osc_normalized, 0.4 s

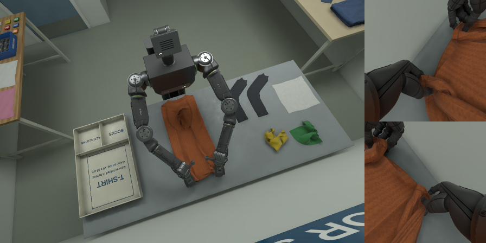R 674 -84 14, -11 -2 -99, 96 24 -12, 0, tips 20 52 97, 17 64 105, 5 28 99, -11 50 102, -23 51 91. L 674 91 15, -12 3 -99, -97 23 12, 6, tips 12 -26 105, 18 -44 106, 3 -45 106, -11 -39 103, -24 -40 92. Base. Camera 700 -72 1187, -35 4 -93, 30 95 -7

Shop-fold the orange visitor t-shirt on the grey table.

[-0.001, -0.008, 0.075, 0.011, -0.073, -0.009, 1.00, -0.003, 0.006, -0.004, 0.000, 0.000, 0.000, -0.001, 0.008, 0.004, 0.000, 0.000, 0.000, 0.000, 0.000, 0.000, -0.006, 0.003, 0.072, -0.018, -0.066, 0.001, 1.00, 0.030, -0.182, -0.152, -0.014, 0.114, -0.077, 0.006, 0.058, -0.038, 0.000, 0.000, 0.000, 0.000, 0.000, 0.000, 0.000, 0.000, 0.000]
